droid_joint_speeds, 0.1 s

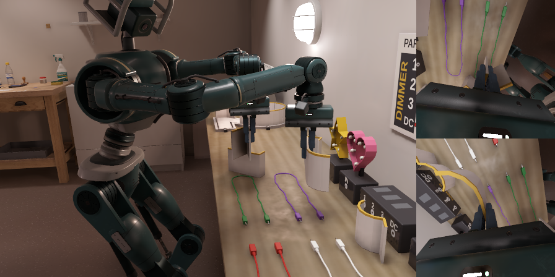R joints 89 30 -78 63 -96 100 123, 588 -228 191, 0 -1 -100, -100 1 0, 5. L joints 96 -6 -88 74 95 -93 3, 430 -113 194, 0 0 -100, -97 -23 0, 5. Torso joints 359. Base. Camera 542 -1107 494, -22 93 -28, 97 22 -5

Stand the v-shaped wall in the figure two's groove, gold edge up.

[0.00, -0.25, 0.01, 0.19, 0.03, 0.03, 0.44, 0.94, -0.03, 0.58, 0.09, 1.21, 0.04, -0.03, 0.64, 0.94, 0.000, 0.000, 0.000, 0.00]
